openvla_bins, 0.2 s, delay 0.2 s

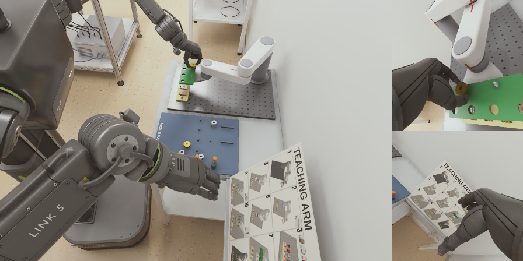R -17 102 477, -2 57 82, 100 -3 4, 81, tips 13 -10 103, 18 89 104, 3 90 105, -11 90 102, -24 88 86. L -14 -277 1031, -4 58 82, -93 28 -25, 13, tips 13 -22 104, 13 -59 105, 5 -36 55, -8 -33 50, -18 -33 46. Base. Camera 807, 2 -57 -82

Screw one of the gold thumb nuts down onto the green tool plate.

128 128 128 128 128 128 255 128 128 128 128 128 128 128 128 128 128 128 128 128 128 128 129 132 128 125 107 98 33 128 128 128 128 128 128 128 128 128 128 128 128 128 128 128 128 128 128
